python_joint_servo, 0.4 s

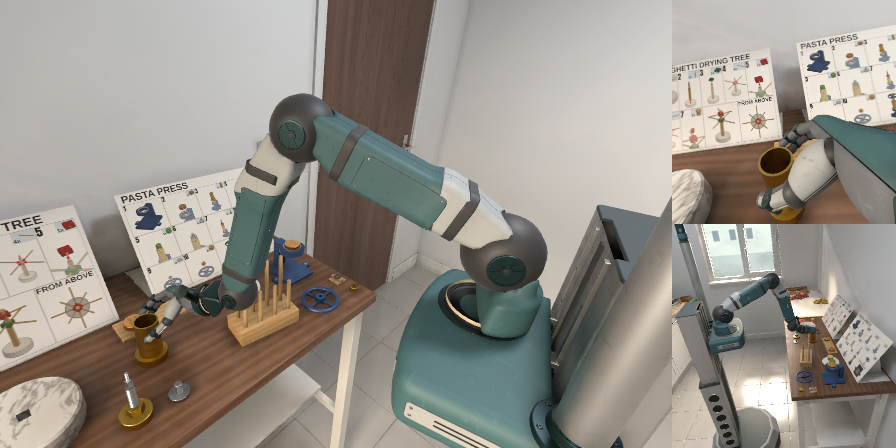R joints -12 60 105 -45 63, 675 168 953, 43 64 -64, 83 -55 0, 68, tips 15 6 124, 24 88 126, 6 88 125. Torso joints 792. Base. Camera 78 519 1528, 39 -80 -45, -88 -47 8
arm.servo_j([-0.208, 1.055, 1.839, -0.786, 1.106])
arm.gripper.move(0.068)
arm.move_thumb(0.015, 0.006, 0.124)
arm.move_index(0.024, 0.088, 0.126)
arm.move_middle(0.006, 0.088, 0.125)
torso.move(0.792)
base.move(0.000, 0.000, 0.000)

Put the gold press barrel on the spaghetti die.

arm.gripper.move(0.054)
arm.move_thumb(0.015, 0.013, 0.124)
arm.move_index(0.024, 0.080, 0.126)
arm.move_middle(0.006, 0.080, 0.125)
